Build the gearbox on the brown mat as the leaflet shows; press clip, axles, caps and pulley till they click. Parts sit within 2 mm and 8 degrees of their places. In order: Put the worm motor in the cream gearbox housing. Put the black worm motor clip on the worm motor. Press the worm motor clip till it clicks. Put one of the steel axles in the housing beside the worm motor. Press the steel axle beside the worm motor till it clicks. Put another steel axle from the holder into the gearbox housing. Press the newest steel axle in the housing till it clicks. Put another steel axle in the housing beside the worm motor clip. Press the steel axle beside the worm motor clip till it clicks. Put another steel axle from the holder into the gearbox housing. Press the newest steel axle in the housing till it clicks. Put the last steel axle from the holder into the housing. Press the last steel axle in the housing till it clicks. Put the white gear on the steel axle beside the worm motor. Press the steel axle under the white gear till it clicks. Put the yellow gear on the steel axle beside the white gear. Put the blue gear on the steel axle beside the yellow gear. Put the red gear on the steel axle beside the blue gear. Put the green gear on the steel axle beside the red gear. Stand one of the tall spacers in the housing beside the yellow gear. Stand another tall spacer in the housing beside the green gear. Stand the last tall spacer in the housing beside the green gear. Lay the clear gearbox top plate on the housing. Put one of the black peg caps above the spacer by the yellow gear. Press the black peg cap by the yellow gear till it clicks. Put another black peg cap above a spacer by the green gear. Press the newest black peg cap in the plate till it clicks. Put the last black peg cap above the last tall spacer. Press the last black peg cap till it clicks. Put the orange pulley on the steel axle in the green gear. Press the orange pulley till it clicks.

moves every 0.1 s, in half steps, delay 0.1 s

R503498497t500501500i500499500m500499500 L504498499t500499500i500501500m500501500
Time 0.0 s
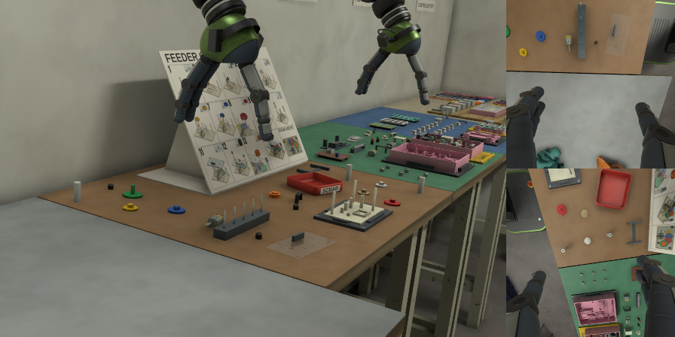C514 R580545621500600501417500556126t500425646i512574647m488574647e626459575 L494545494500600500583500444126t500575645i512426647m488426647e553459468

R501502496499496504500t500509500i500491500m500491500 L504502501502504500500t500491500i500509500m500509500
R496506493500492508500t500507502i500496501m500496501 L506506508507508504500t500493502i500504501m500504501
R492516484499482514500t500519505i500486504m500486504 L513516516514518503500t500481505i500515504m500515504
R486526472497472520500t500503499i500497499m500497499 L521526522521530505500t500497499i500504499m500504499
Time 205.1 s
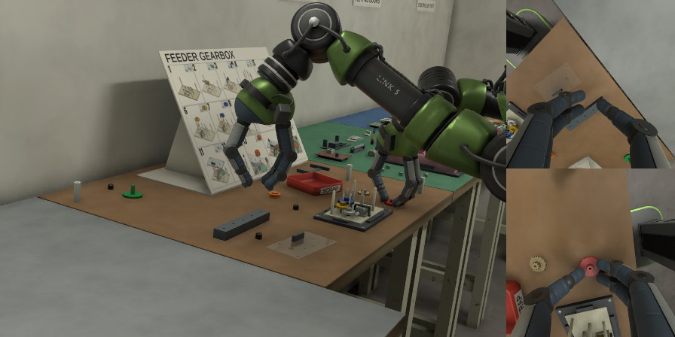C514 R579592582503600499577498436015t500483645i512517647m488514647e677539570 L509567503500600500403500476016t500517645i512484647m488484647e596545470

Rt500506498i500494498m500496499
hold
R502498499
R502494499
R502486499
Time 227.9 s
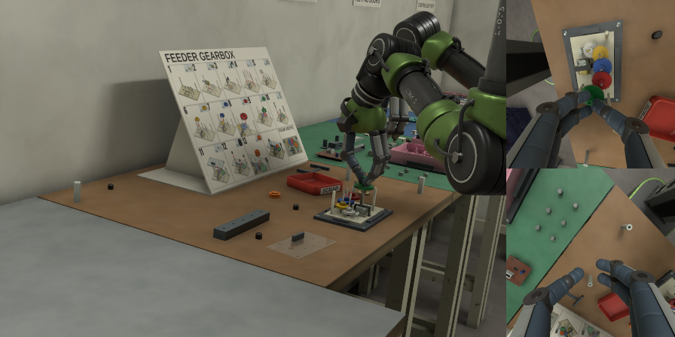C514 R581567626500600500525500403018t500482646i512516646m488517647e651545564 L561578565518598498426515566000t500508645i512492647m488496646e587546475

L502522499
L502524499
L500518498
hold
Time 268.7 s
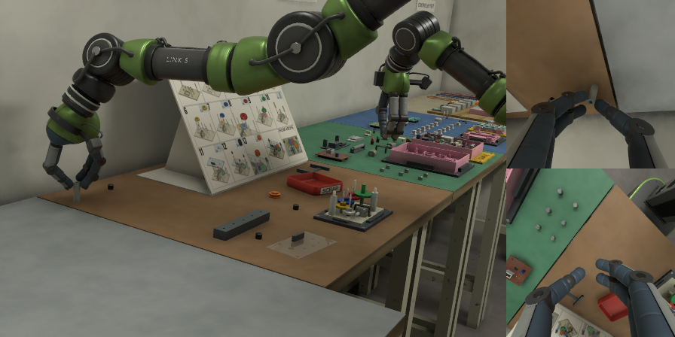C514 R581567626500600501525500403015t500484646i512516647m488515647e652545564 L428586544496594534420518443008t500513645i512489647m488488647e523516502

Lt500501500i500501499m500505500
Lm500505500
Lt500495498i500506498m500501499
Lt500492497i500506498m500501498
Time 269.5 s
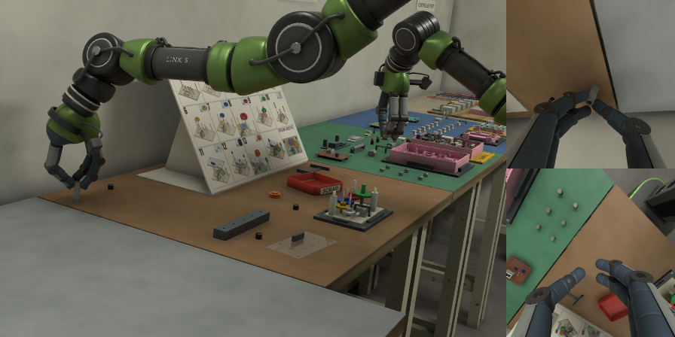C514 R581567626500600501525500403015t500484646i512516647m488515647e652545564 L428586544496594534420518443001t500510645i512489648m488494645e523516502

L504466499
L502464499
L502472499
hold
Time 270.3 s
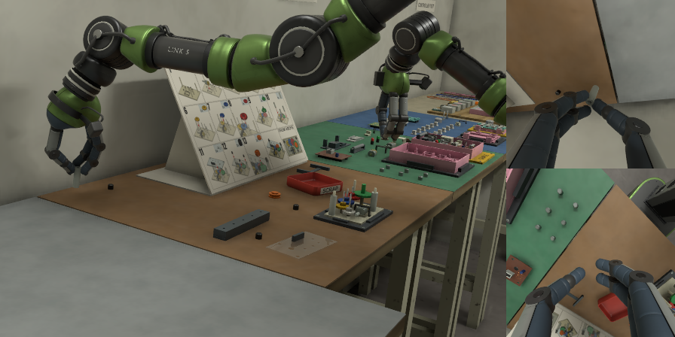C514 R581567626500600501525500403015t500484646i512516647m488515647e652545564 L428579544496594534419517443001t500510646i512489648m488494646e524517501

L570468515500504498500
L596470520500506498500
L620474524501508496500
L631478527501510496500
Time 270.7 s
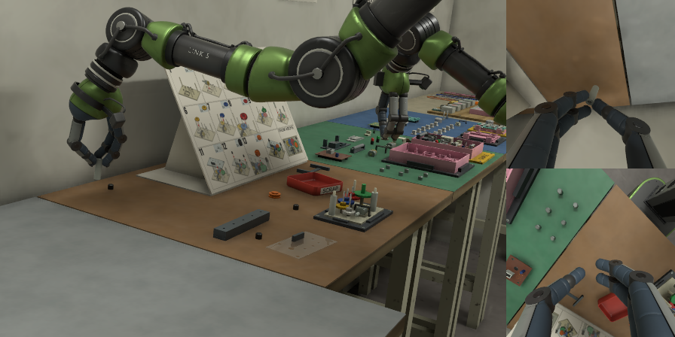C514 R581567626500600501524500403015t500484646i512516647m488515647e652545564 L440575546498594534418518445001t500510646i512489648m488494646e532524500

L635482528501510496500
L637484530501510496500
L637488530499510496500
L637490530499510496500
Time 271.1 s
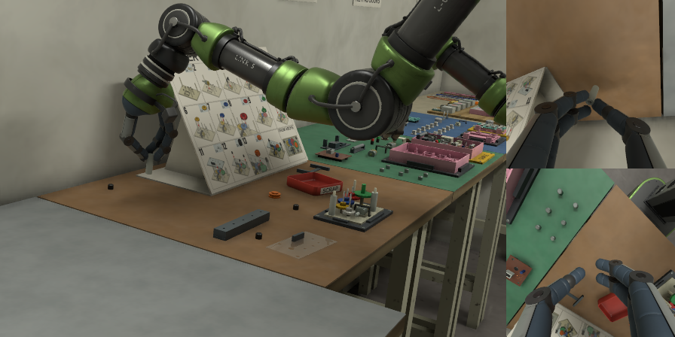C514 R581567626500600501524500403015t500484646i512516647m488515647e652545564 L462572551501594535416519450001t500510646i512489648m488494646e548534498

L635492528499512496500
L635492528501512494500
L635492528501510494500
L637492528501510494500
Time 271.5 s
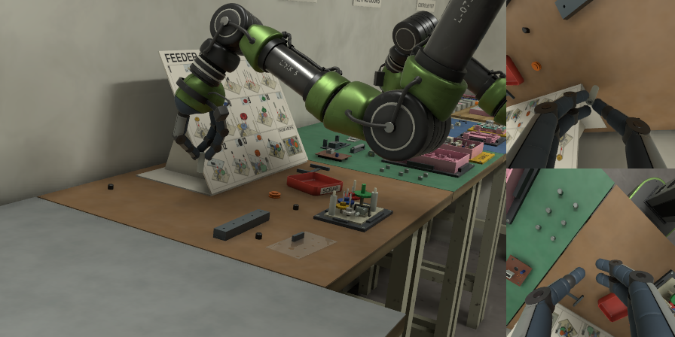C514 R581567626500600501525500403015t500484646i512516647m488515647e652545564 L485571556505594534413521455001t500510646i512489648m488494646e561540495

L637494528501510496500
L637496528501510496500
L637496528501510496500
L635496529499510496500
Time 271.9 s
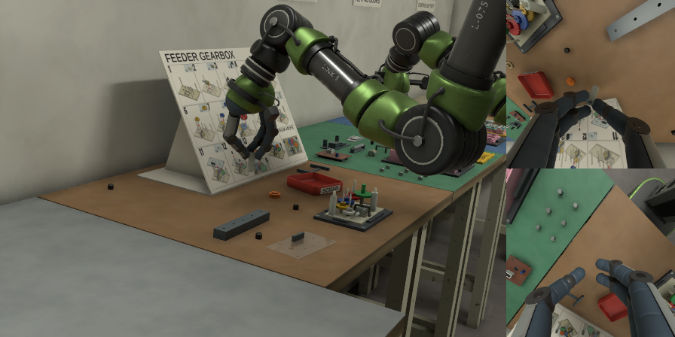C514 R581567626500600501525500403015t500484646i512516647m488515647e652545564 L508570561508594534411523460001t500510646i512489648m488494646e573543490

L635498528499510496500
L635500528500510494500
L637502528501510494500
L633502527501510494500
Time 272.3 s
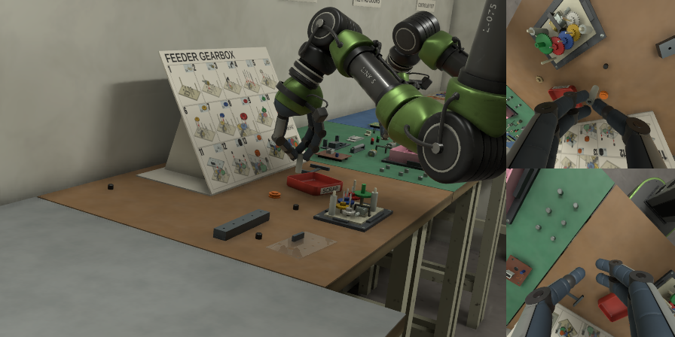C514 R581567626500600500525500403015t500484646i512516647m488515647e652545564 L531569566512593533410525465001t500510646i512489648m488494646e580545485

L623502527501510496500
L608504523501508496500
L582506516501506496500
L557506510
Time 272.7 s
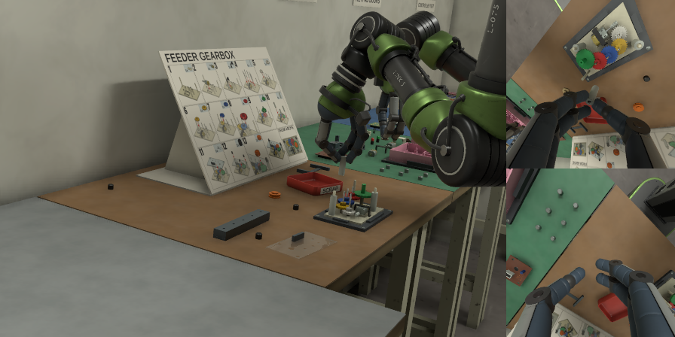C514 R581567626500600500525500403015t500484646i512516647m488515647e652545564 L551570571516593533409526469001t500510646i512489648m488494646e584545482

L532506504500504498500
L516502502
hold
hold
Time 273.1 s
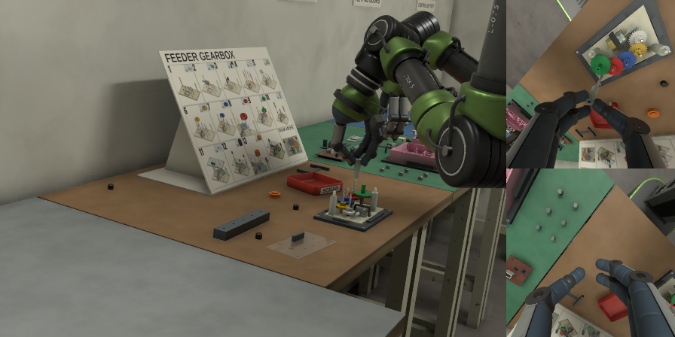C514 R581567626500600500525500403015t500484646i512516647m488515647e652545564 L557571572517593533408527471001t500510646i512489648m488494646e585545481

hold
L499502498
L499504498
L499506498
L500506498
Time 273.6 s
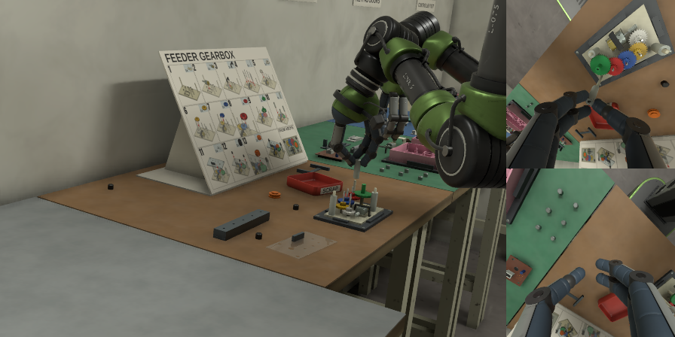C514 R581567626500600500525500403015t500484646i512516647m488515647e652545564 L557572572517593533408527471001t500510646i512489648m488494646e585545481

L500506498
L500506498
L500508498
L500510498
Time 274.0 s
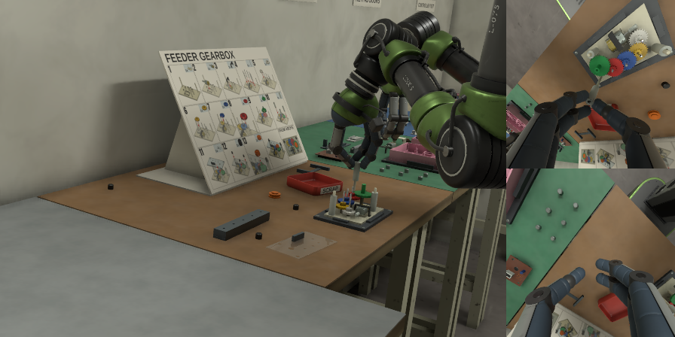C514 R581567626500600500525500403015t500484646i512516647m488515647e652545564 L557573572517593533408527471001t500510646i512489648m488494646e585545481

hold
hold
hold
hold
L502512499
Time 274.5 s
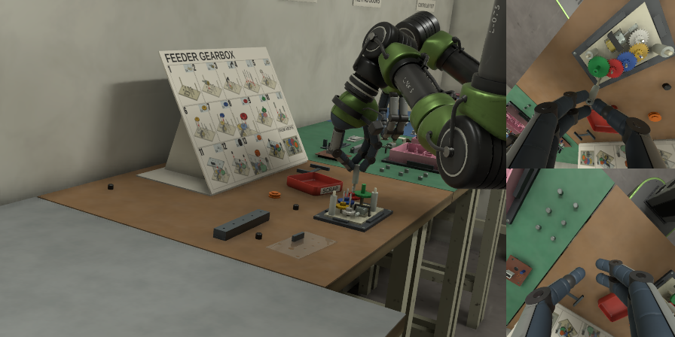C514 R581567626500600500525500403015t500484646i512516647m488515647e652545564 L557574572517593533408527471001t500510646i512489648m488494646e585545480

L502524499
L502534499
L500536498
L500536498
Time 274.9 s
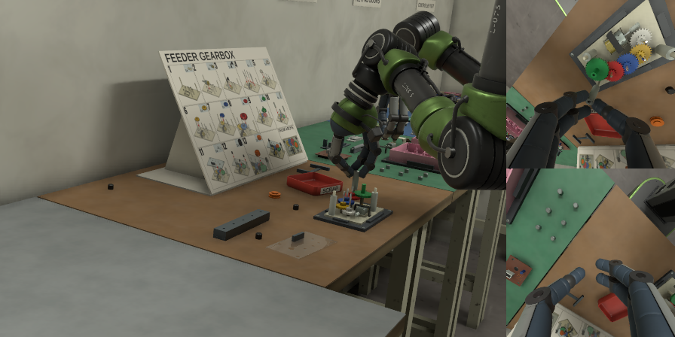C514 R581567626500600500525500403015t500484646i512516647m488515647e652545564 L557578572517593533408527471001t500510646i512489648m488494646e586545479

L500534498
L500526498t500497499i500508497
L502518499
hold
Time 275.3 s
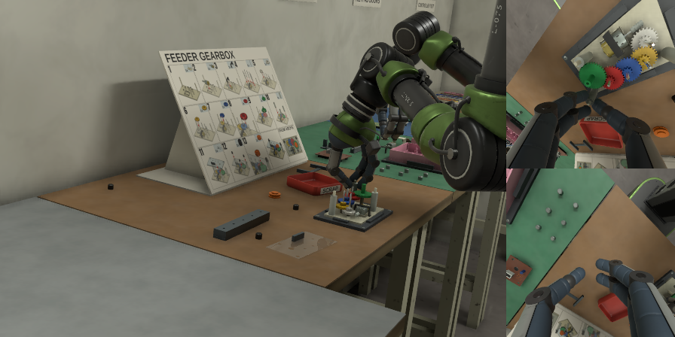C514 R581567626500600500525500403015t500484646i512516647m488515647e652545564 L557583572517593533408527471002t500510646i512489648m488494646e586545478

hold
L500500498
hold
hold
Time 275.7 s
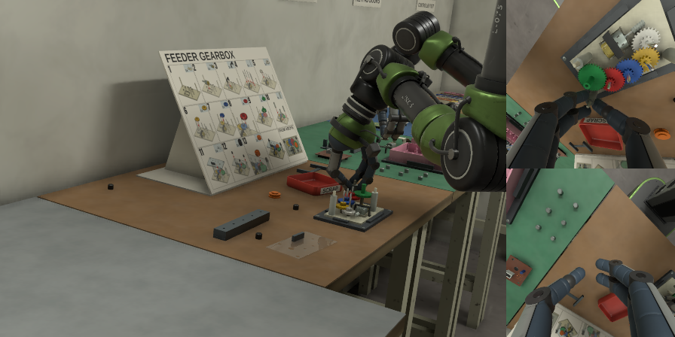C514 R581567626500600500525500403015t500484646i512516647m488515647e652545564 L557584572517593533408527471002t500510646i512489648m488494646e586545477

Lt500498499i500504498
Lt500501500i500501500
Lt500502500i500498500m500498500
Lt500503500i500497500m500497500
Lt500504500i500496500m500495500
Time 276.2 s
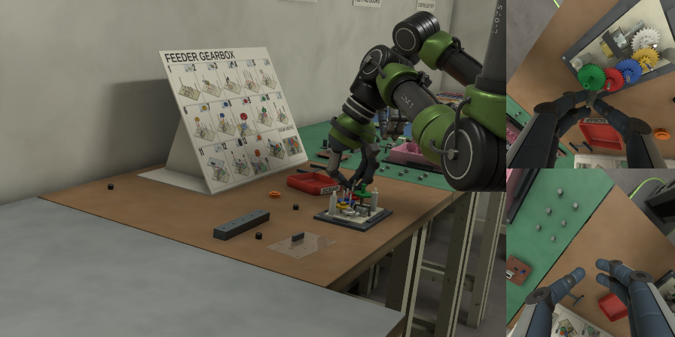C514 R581567626500600500525500403015t500484646i512516647m488515647e652545564 L557584572517593533408527471004t500512646i512488648m488494645e586545477

Lt500505500i500495499m500494500
Lt500503500i500497499m500494501
Li500499499
Lm500497501
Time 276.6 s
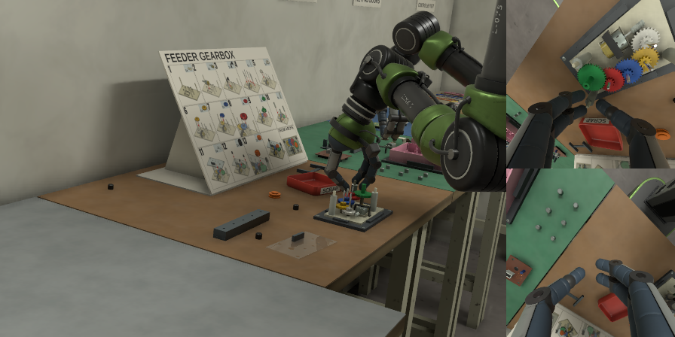C514 R581567626500600500525500403015t500484646i512516647m488515647e652545564 L557584572517593533408527471014t500516646i512484647m488487646e586545477

Li500501500
L500496498
L500488498
L500480498
L502470499
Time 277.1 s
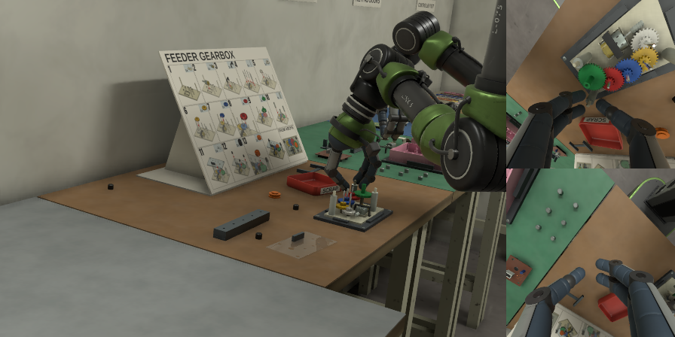C514 R581567626500600500525500403015t500484646i512516647m488515647e652545564 L557583572517593533408527471014t500516646i512485647m488486646e586545477

L502466499
L502462500
L500468498
hold
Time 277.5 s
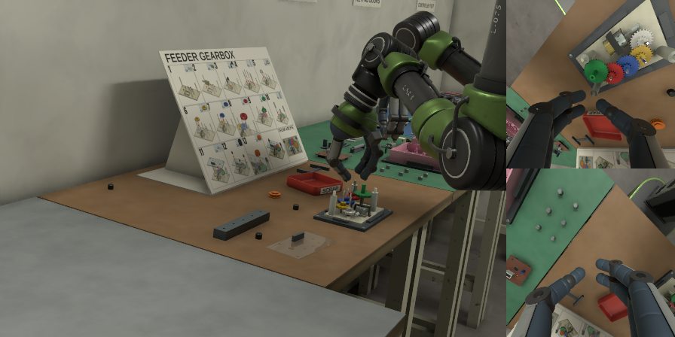C514 R581567626500600500525500403015t500484646i512516647m488515647e652545564 L557578572517593533408527471014t500516646i512485647m488486646e586545479

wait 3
R500500498
Re503492497 Le500492500
Re507482496 Le501484496
Re510470492 L502502499e501472494
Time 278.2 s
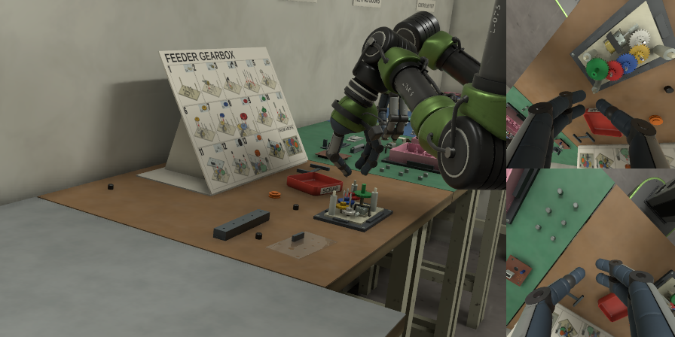C514 R581567626500600500525500403015t500484646i512516647m488515647e652545564 L557576572517593533408527471014t500516646i512485647m488486646e586545479

Re513462491 Le502464492
R502502499e513456491 Le502458490
Re515450491 L500500498e502454490
Re513448491 Le502450490
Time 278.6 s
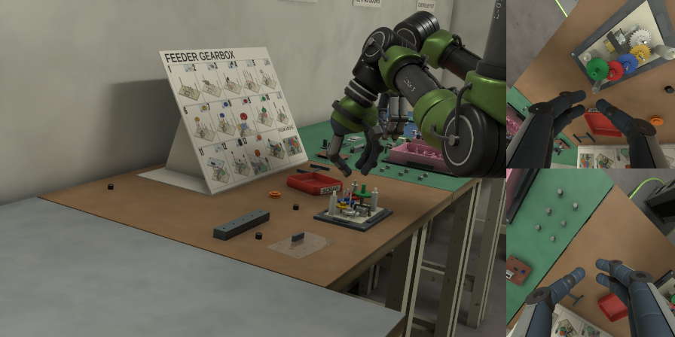C514 R581567626500600500525500403015t500484646i512516647m488515647e653539563 L557576572517593533408527471014t500516646i512485647m488486646e586540478

R500498498e513446491 Le502450492
Re510450492 Le501452494
Re510454494 Le501456494
Re507462496 L502498499e501464496
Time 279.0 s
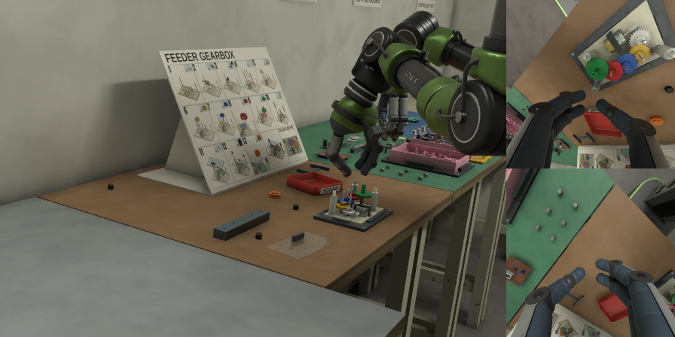C514 R581567626500600500524500403015t500484646i512516647m488515647e655530562 L557576572517593533408527471014t500516646i512485647m488486646e586532477

Re505470495 Le500472498
R502496499
hold
hold
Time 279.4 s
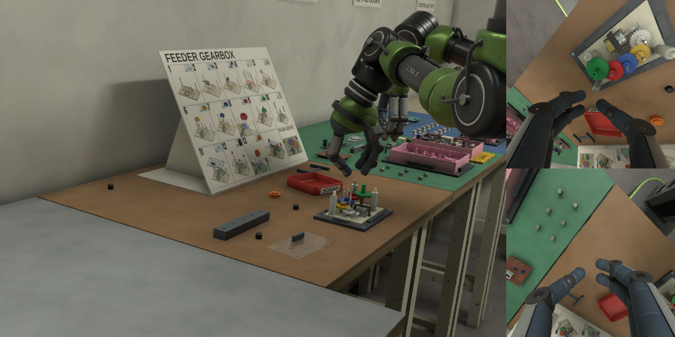C514 R581567626500600500525500403015t500484646i512516647m488515647e656525561 L557576572517593533408527471014t500516646i512485647m488486646e587526476

R500498498
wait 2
R496490484500502500500 L491484485498498500500
R487482468500508500500 L481470470498498501500
R474480446500524500500 L460460445495494503500
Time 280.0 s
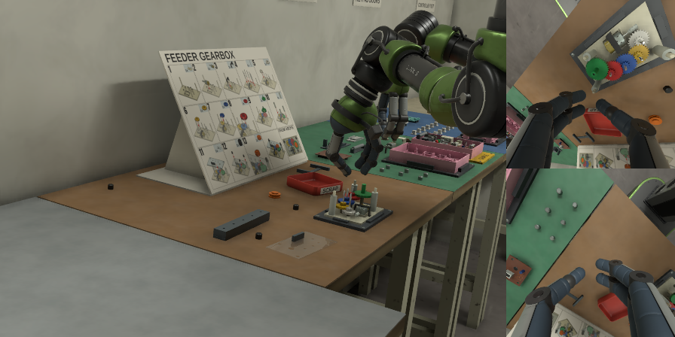C514 R581567625500600500524500403015t500484646i512516647m488515647e656525561 L556575571517593532408527471014t500516646i512485647m488486646e587526476

R465484427500540500500 L445458422493494504500
R454490404500558500500 L429460404488490505500
R446494388500568502500 L423464394488490505500
R440500376500572508500 L418468391486488507500
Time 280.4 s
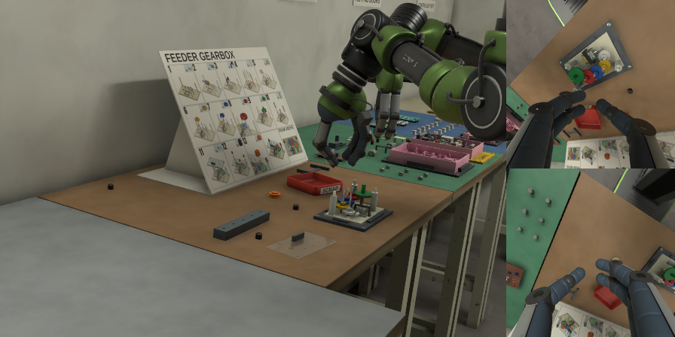C514 R575564612500600500500500400015t500484646i512516647m488515647e655525565 L546569558514595529409524466014t500516646i512485647m488485646e588526471

R439502371502566517500 L418472389486490507500
R440506368500556533500 L416474388486490507500
R444508369497548547500 L417476387486490507500
R446512371485548554500 L417478387486488507500
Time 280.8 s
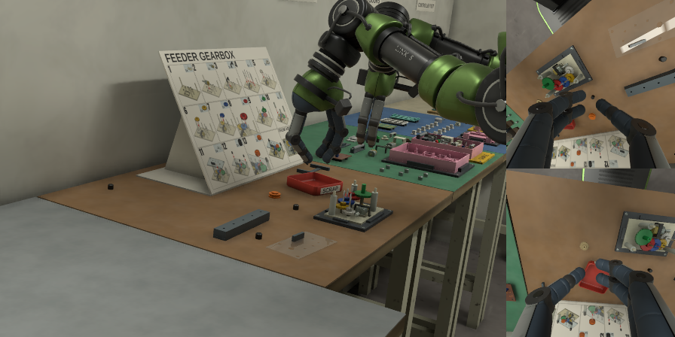C514 R564565591488599503464499407015t500484646i512516647m488515647e649526570 L532564540510597523411518459014t500516646i512485647m488485646e592526467

R447512375474550555500 L417480387486488507500
R448514386461556550500 L416482388484488506500
R452514395452562542500 L415484388484488506500
R455514406447566530500 L415486388484488506500
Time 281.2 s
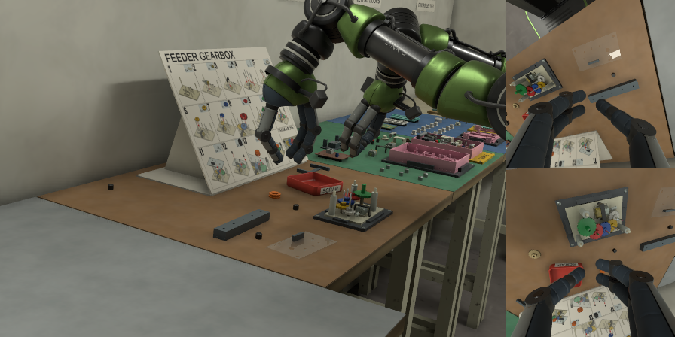C514 R554567571459591498442473423015t500484646i512516647m488515647e651526572 L518561521505599515413512452014t500516646i512485647m488485646e595525468

R458512411446568519500 L415488388484490504500
R461512416446570509500 L415490388486490505500
R461512418446572503500 L416492388486490505500
R461514418448574493500 L423496396486490505500
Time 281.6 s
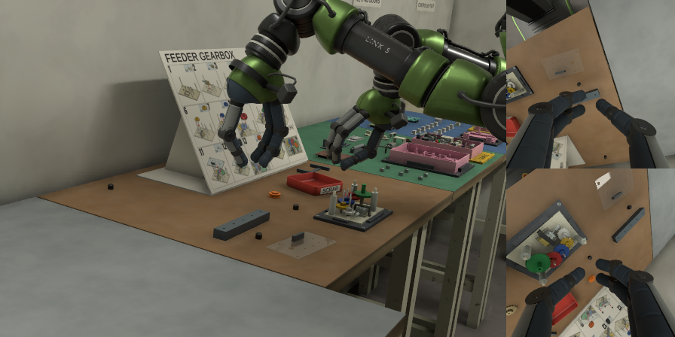C514 R547569556447584491424448462015t500484646i512516647m488515647e647526571 L504559502503600508416507446014t500516646i512485647m488485646e593526472

R459512418450574485500 L432498411486492505500
R458512413456572477500 L449502432489494503500
R454514410461572468500 L463504452493494502500
R450518403470568455500 L480504472495496503500
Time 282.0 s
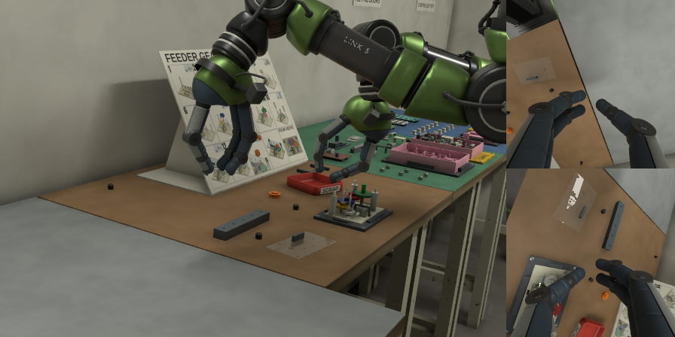C514 R540572542450586491414451512015t500484646i512516647m488515647e638526569 L493559487501600501419502442014t500516646i512485647m488485646e587526475

R447522400478564447500
R445524400490552440500
R449526405499542438500
R458522421506528444500
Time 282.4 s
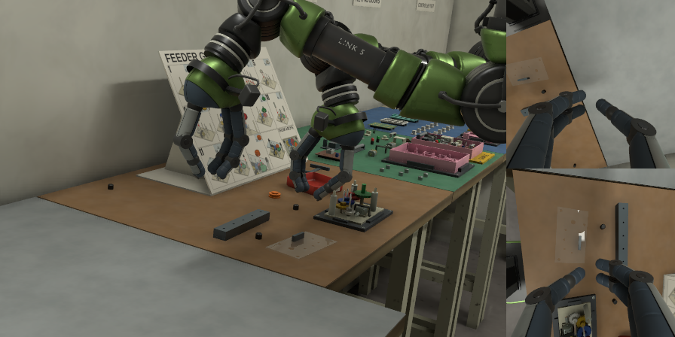C514 R531576525476597495414481547015t500484646i512516647m488515647e616522563 L491560484500600500420500440014t500516646i512485647m488485646e586526475

R471518441507518456500
R483516463505512472500
R492514475501510488500
R497508489501508496500
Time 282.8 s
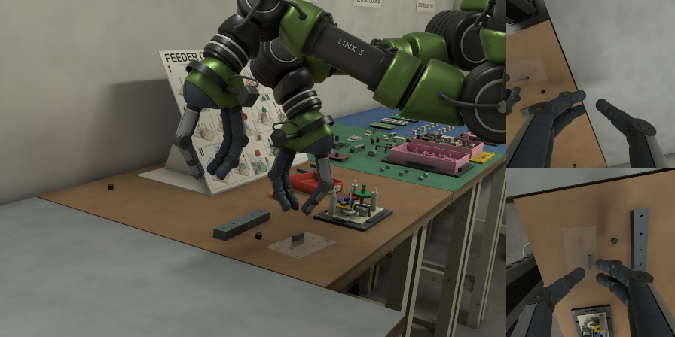C514 R526580515500600500418500557015t500484646i512516647m488515647e594511554 L490560484500600500420500440014t500516646i512485647m488485646e586526475

hold
hold
hold
R505512505498502501500
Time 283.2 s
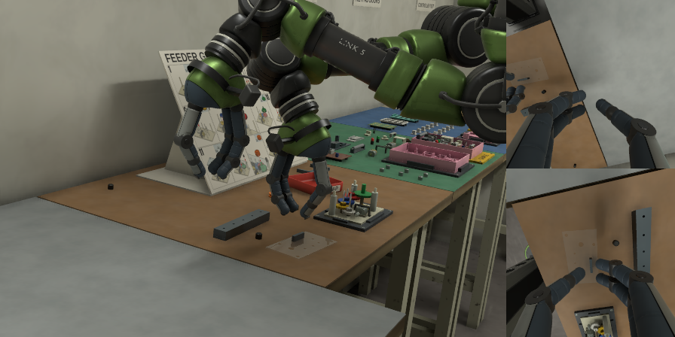C514 R526581514501600500419500559015t500484646i512516647m488515647e591509552 L491560485500600500420500440014t500516646i512485647m488485646e586526475

R510524511
R515534514
R515536514500502500500
R510538511
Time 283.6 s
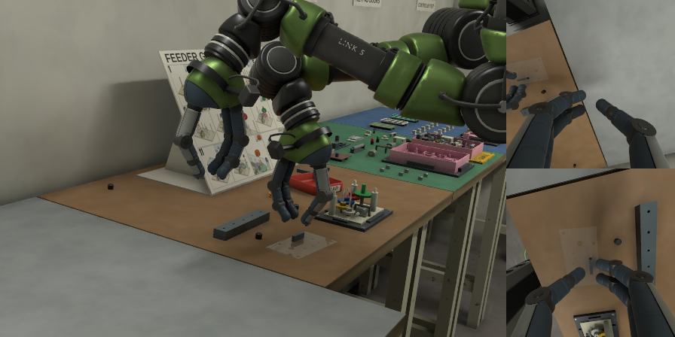C514 R527585515500600499420501560015t500484646i512516647m488515647e592510553 L491560484500600500420500440014t500516646i512485647m488485646e586526475

R507536506
R501528502
R502522500
hold
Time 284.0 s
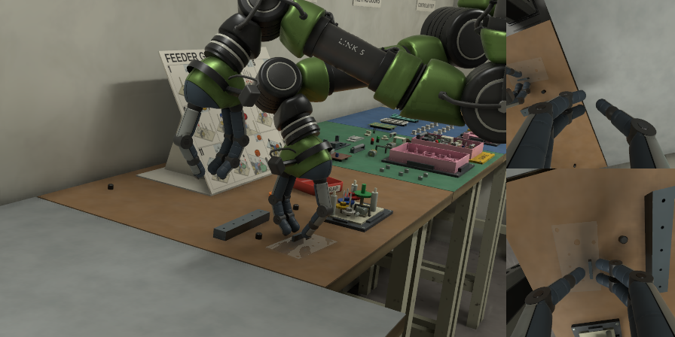C514 R528591516501600500420501560015t500484646i512516647m488515647e592509553 L491560484500600500420500440014t500516646i512485647m488485646e586526475

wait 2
R504500501
Rt500500499
hold
Rt500505500i500499500m500495500
Rt500504500
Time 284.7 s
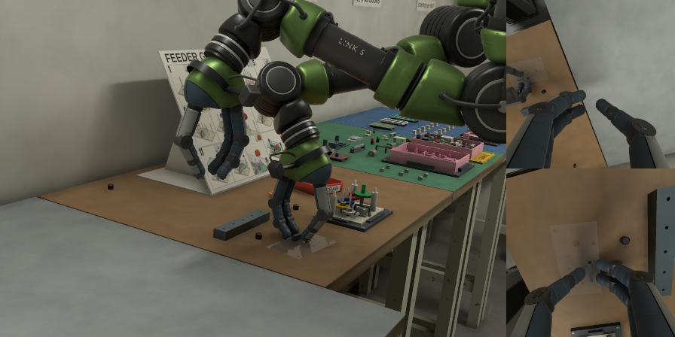C514 R528592516501600500420501560014t500484645i512516647m488514646e591509553 L491560484500600500420500440014t500516646i512485647m488485646e586526475

Rt500504500
Rt500505500m500495500
Rm500495500
Rt500499500m500495500
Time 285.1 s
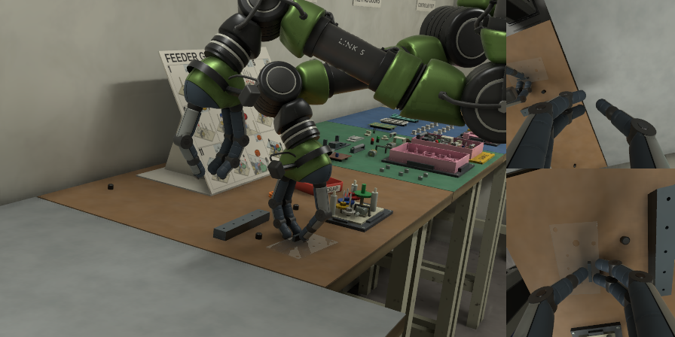C514 R528592516501600500420501560007t500488645i512515647m488510647e591509553 L491560484500600500420500440014t500516646i512485647m488485646e586526475

Rt500502499i500496499m500498499
Rt500507496i500493497m500495497
Rt500513494i500490496m500493496
Rt500514494i500489496m500492496
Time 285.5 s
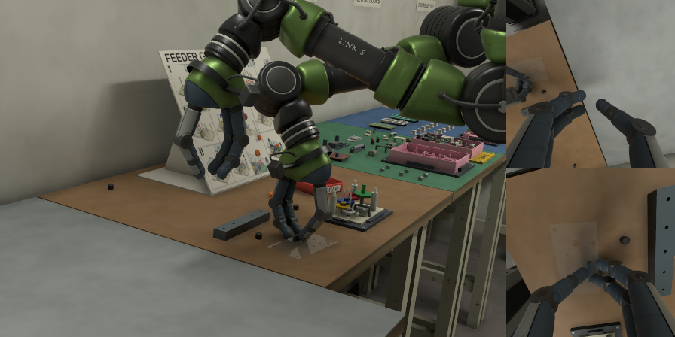C514 R528592516501600500420501560005t500489645i512514647m488507647e591509553 L491560484500600500420500440014t500516646i512485647m488485646e586526475

R502496500t500512495
R502492500i500492497m500491496
R502482500
R502474500
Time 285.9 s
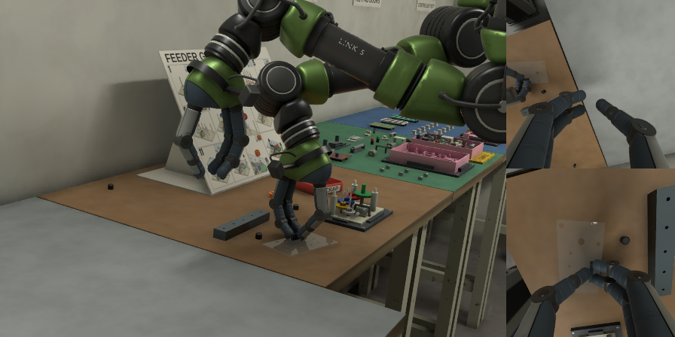C514 R528592516501600500420501560000t500492644i512511646m488507646e591509553 L491560484500600500420500440014t500516646i512485647m488485646e586526475

R502466500
R502466500
R504472501
hold
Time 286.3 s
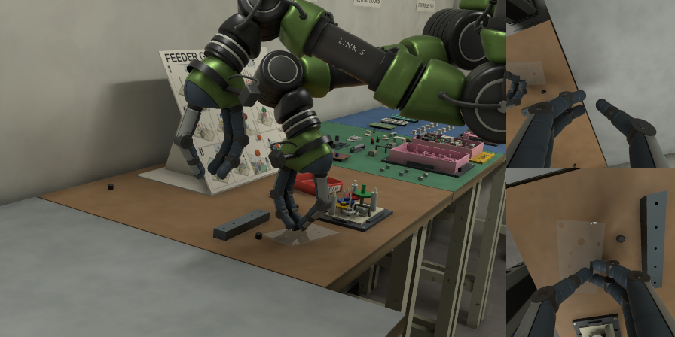C514 R528587516501600500420501560000t500492644i512511646m488507646e593510554 L491560484500600500420500440014t500516646i512485647m488485646e586526475

R502492500
hold
hold
hold
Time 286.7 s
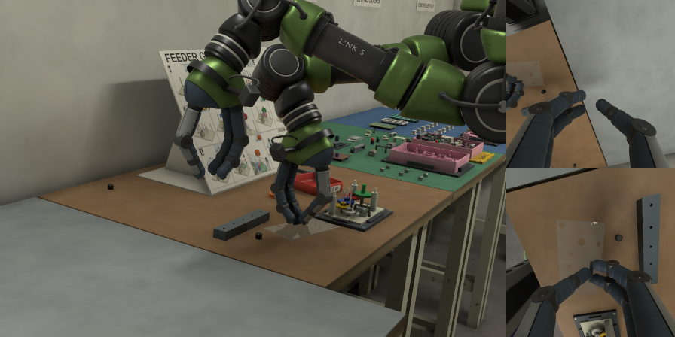C514 R528585516501600500420501560000t500492644i512511646m488507646e593511554 L491560484500600500420500440014t500516646i512485647m488485646e586526475

R504486501500498500500
R505474503500494502500
R509468506497486512500
R514470510496476524500
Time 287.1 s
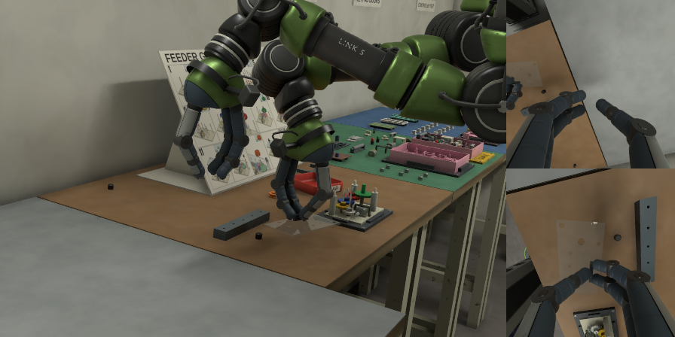C514 R528583517500600500419500559000t500492644i512511646m488507646e594511554 L491560484500600500420500440014t500516646i512485647m488485646e586526475

R521472516495466538500
R524472520494456548500
R527474523498446551500
R529476526503438552500
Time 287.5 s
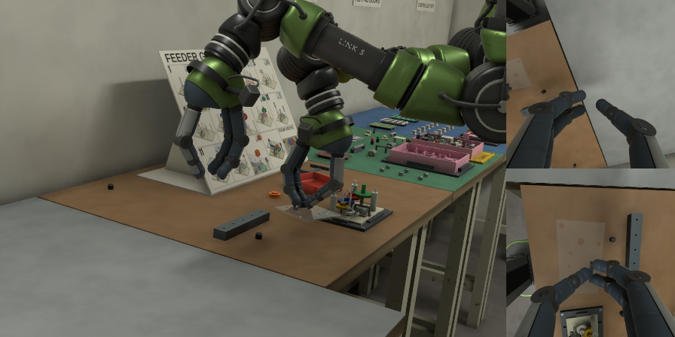C514 R530578519479598494411483542000t500492644i512511646m488507646e605518557 L491560484500600500420500440014t500516646i512485647m488485646e586526475

R527480525509432548500
R527484525514430543500
R525486525520426536500t500509497m500490496
R525488525525426531500
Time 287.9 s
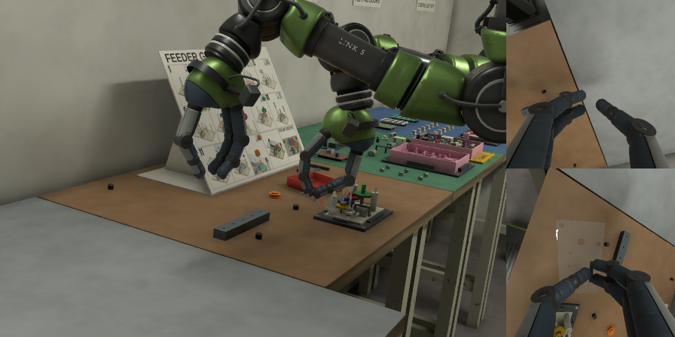C514 R534575523457589486410457504000t500492644i512511646m488507646e621523562 L491560484500600500420500440014t500516646i512485647m488485646e586526475

R525490525529424526500
R525490525532424520500
R523492524535424515500
R523492524539424510500
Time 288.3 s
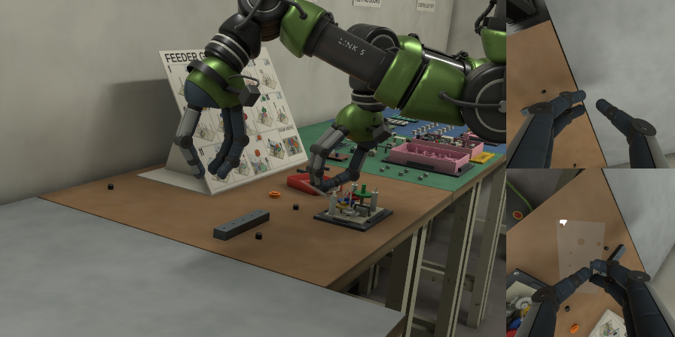C514 R537573527452585480425448459000t500492645i512511646m488507646e629525565 L491560485500600500420500440014t500516646i512485647m488485646e586526475

R523492524541426502500
R523492524542426496500
R524492527544428490500
R524494527543428486500
